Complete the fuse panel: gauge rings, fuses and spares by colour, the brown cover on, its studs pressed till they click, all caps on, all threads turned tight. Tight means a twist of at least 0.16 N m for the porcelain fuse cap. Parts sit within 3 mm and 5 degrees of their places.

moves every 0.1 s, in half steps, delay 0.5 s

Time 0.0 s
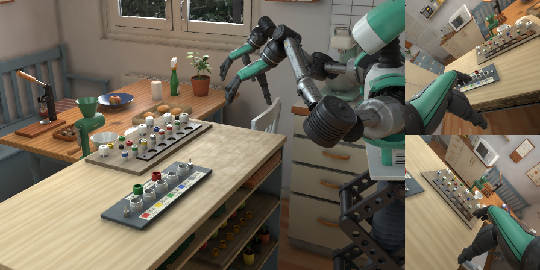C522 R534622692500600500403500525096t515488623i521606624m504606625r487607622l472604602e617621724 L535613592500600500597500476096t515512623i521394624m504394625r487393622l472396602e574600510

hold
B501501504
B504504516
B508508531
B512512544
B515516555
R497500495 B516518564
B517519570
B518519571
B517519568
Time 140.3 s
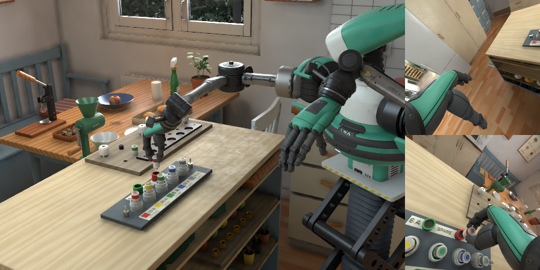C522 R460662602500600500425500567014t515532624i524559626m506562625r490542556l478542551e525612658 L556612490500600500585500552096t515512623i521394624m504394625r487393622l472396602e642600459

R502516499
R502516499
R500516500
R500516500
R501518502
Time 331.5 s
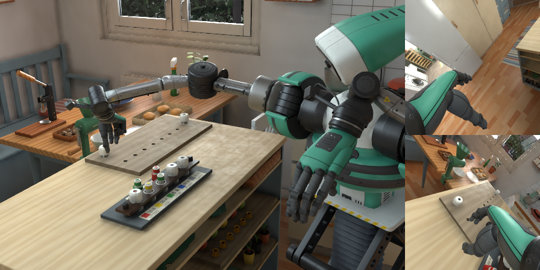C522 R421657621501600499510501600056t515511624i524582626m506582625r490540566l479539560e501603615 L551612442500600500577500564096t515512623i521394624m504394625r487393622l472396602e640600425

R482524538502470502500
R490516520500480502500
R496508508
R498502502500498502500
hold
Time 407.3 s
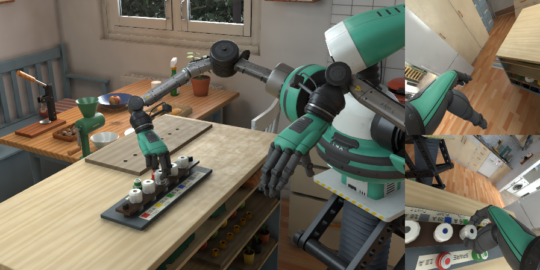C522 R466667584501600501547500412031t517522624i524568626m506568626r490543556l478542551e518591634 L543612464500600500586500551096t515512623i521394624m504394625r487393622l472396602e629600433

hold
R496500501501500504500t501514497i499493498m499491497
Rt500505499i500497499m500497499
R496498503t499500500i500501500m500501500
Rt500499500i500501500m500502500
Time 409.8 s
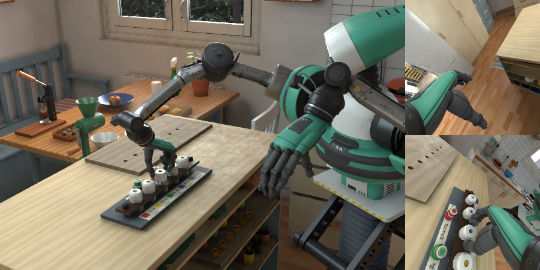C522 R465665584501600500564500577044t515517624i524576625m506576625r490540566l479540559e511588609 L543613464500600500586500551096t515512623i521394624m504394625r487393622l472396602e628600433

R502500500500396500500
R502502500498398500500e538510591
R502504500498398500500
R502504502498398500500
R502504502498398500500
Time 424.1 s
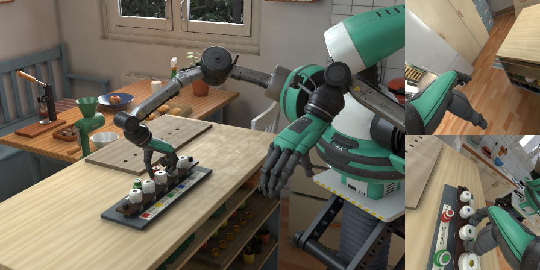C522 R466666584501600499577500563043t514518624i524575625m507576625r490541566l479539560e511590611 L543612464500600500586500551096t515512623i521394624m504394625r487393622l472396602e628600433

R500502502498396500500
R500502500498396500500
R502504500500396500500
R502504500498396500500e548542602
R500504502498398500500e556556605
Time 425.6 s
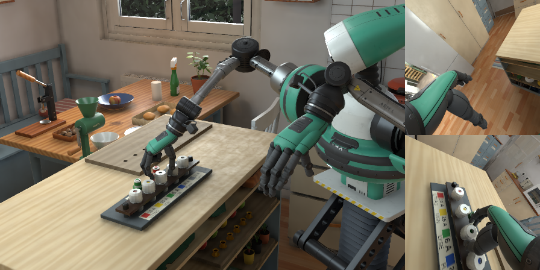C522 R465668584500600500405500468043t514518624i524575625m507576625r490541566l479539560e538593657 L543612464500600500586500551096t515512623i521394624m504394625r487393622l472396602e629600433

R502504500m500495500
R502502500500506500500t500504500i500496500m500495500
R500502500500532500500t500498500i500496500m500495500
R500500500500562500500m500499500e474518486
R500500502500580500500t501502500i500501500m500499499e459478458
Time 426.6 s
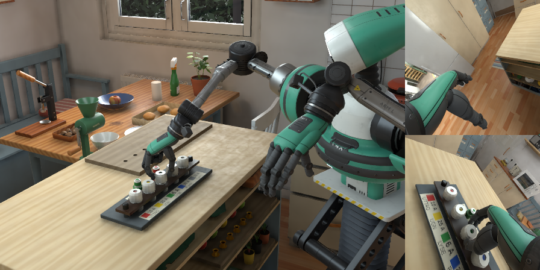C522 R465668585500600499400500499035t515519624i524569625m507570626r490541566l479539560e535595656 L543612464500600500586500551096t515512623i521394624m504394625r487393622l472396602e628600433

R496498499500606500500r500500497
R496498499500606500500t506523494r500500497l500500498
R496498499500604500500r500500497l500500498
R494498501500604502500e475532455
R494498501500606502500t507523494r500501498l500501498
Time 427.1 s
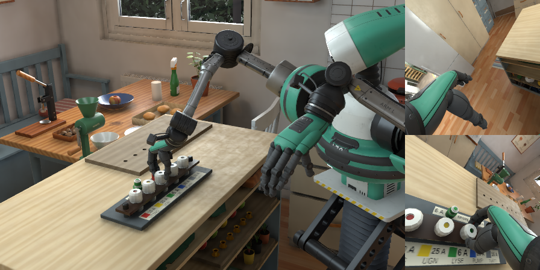C522 R466669585500600501441500581030t512523624i524569625m505567625r490540562l479539557e521582632 L543612464500600500586500551096t515512623i521394624m504394625r487393622l472396602e628600433

R494498503500606502500
R494498503500606502500
R494498503498606502500i498489497r499501499l500501499
R495498505498606502500
R495498507498606502500
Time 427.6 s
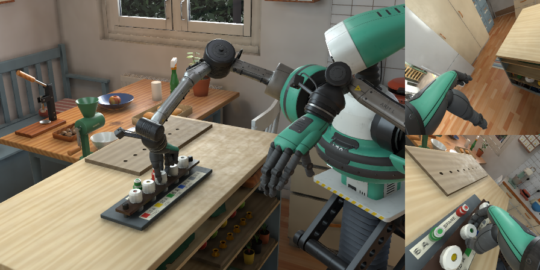C522 R466669584500600501544499590030t512524624i524569625m506567625r491540558l479540553e511588612 L543612464500600500586500551096t515512623i521394624m504394625r487393622l472396602e628600433

R497498507500606502500r500501499l500501499
R497498507500606500500
R499498506498606500500
R499498506498606502500
R501498508498606502500
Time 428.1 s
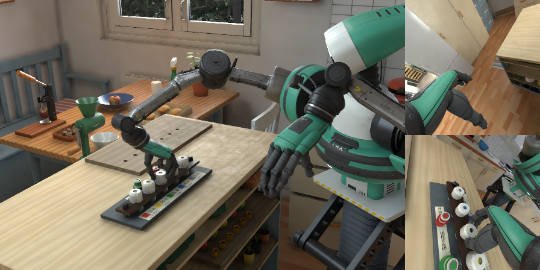C522 R466669584500600501597500522030t514523624i524569625m506567625r490542557l478541551e509594611 L543613464500600500586500551096t515512623i521394624m504394625r487393622l472396602e628600433

R503498506498606502500e556502605
R503498506500604502500
R503498506500602502500t510523494m500488496r500501500
R503498504498590502500e562526578
R502498500496554503500t516522494m500486495
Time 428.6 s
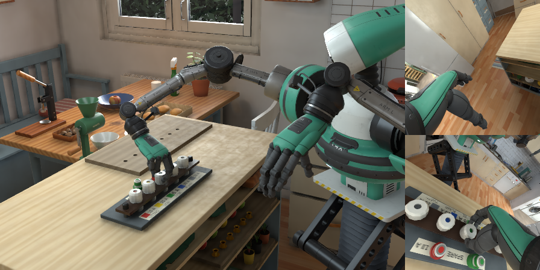C522 R465669584500600501573500431030t514523624i523569625m506567625r490542556l478542551e514594627 L543613464500600500586500551096t515512623i521394624m504394625r487393622l472396602e628600433

hold
Rt521522494m499486495
hold
Rt513516497i498492498m499490497
Rt504505499i499498499m500498499
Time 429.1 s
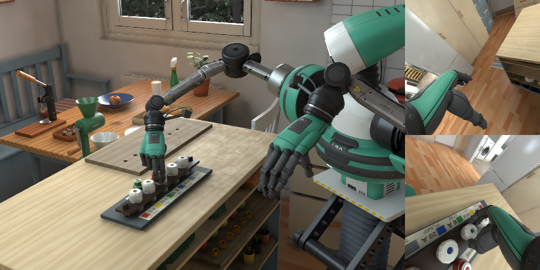C522 R466669584501600501494501400028t505525623i525568625m507568625r490543556l478542551e529596651 L543613464500600500586500551096t515512623i521394624m504394625r487393622l472396602e629600433

R504500501t499500500i500501500m501501500
Rt500499500i500501500m501502500
Rt501498500i500502500m500502500
Rt502498500i500502500m500502500
R500496500t504494500i500506500m500506499r500499502l500499501
R498480500t508487501i500511501m500512500r500498504l500499503
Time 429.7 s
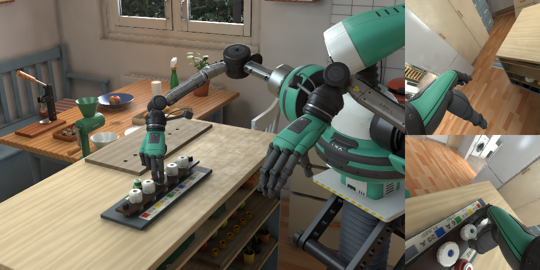C522 R465669584501600500491500400029t505525623i525569625m507568625r490543556l478542551e531597653 L542613464500600500586500551096t515512623i521394624m504394625r487393622l472396602e628600433

R498458500t508485501i499515500m499515500r500497505l501497504
R500438500t506487501i499513500m499513500r500499506l501498505
R502422500t504493500r500499504l500499502e513488508
R512410500t502497500m500503500r500500504l500500502
R525406502l500500502
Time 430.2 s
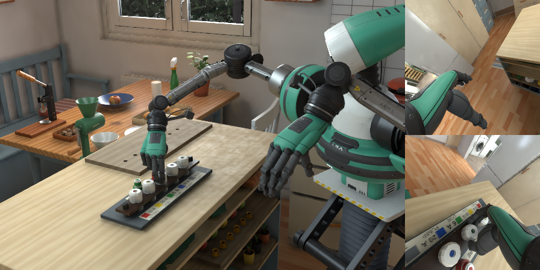C522 R466669584500600500490500400037t505521623i525572625m507573625r490543556l478542551e531598653 L543612464500600500586500551096t515512623i521394624m504394625r487393622l472396602e628600433

R543416506t501500500r500500502e536482521
R558432507l500500502e546476523
R564454509e552470523
R562478509l501500501
R548494507l501500501
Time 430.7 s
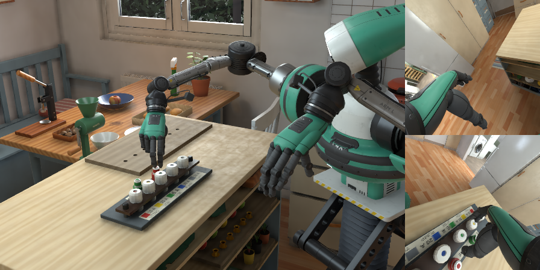C522 R467651584500600500490500400070t514505624i524589625m506590625r490540564l478539556e535595655 L543612464500600500586500551096t515512623i521394624m504394625r487393622l472396602e629600433

R531506505500500498500
R515506504
hold
hold
hold
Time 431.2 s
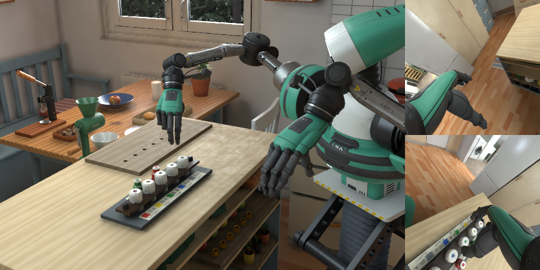C522 R481636586499600500490500400070t515504624i524589625m506590625r490540566l478539559e547588661 L543612464500600500586500551096t515512623i521394624m504394625r487393622l472396602e628600433

hold
hold
R500500500
hold
hold
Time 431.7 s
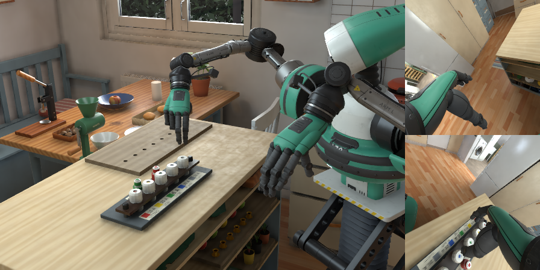C522 R485637587500600500490500400070t515504624i524589625m506590625r490540566l479539559e551586662 L543612464500600500586500551096t515512623i521394624m504394625r487393622l472396602e628600433

hold
hold
hold
hold
hold
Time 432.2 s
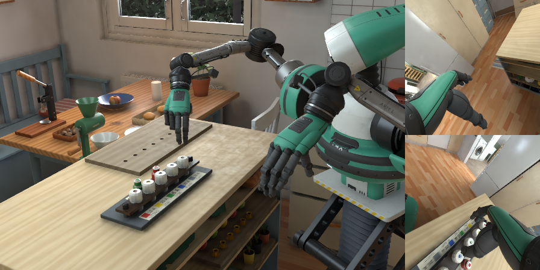C522 R485637587500600500490500400070t515504624i524589625m506590625r490540566l479539559e551586662 L543612464500600500586500551096t515512623i521394624m504394625r487393622l472396602e628600433

hold
hold
hold
hold
hold
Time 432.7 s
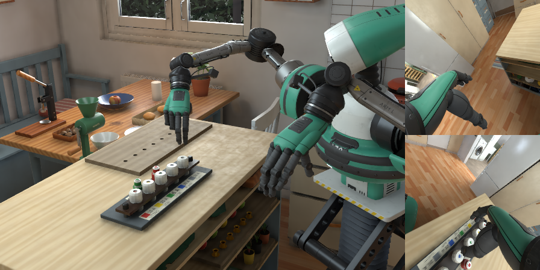C522 R485637587500600500490500400070t515504624i524589625m506590625r490540566l479539559e551586662 L543612464500600500586500551096t515512623i521394624m504394625r487393622l472396602e628600433

done
